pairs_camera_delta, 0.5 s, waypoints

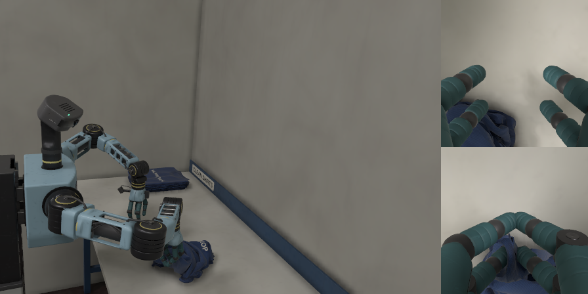R -189 424 1449, -8 96 28, -91 -18 37, 0, tips 19 -4 131, 19 5 132, -19 8 132, -19 -9 132. L -370 306 1735, -8 96 28, 14 -26 95, 50, tips 19 33 131, 19 -33 131, -19 -33 131, -19 33 131. Base. Camera 1750, 9 -96 -27

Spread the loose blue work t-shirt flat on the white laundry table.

R: position x=+32 y=-29 z=-62 rotation rx=+0.3 ry=-5.3 rz=-1.2 thumb thumb_x=+0 thumb_y=+26 thumb_z=-17 index index_x=+0 index_y=-39 index_z=-31 middle middle_x=+0 middle_y=-39 middle_z=-30 ring ring_x=+0 ring_y=+40 ring_z=-30 | L: grip=+1 thumb thumb_x=+0 thumb_y=+0 thumb_z=+0 index index_x=+0 index_y=+0 index_z=+0 middle middle_x=+0 middle_y=+0 middle_z=-1 ring ring_x=+0 ring_y=+0 ring_z=+0 | base forward=+0 left=+0 turn_left=+0.0
